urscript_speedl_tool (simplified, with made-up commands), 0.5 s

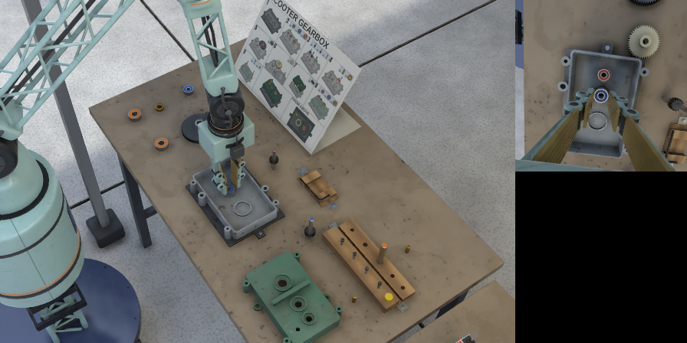R -77 1484 1088, 0 100 0, 84 0 55, 30. Camera 1547, 0 80 60, 100 0 0

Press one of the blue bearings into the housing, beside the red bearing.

speedl(in_tool([0.000, 0.000, 0.012, 0.00, 0.00, 0.00]), a=5)
rq_move(232)
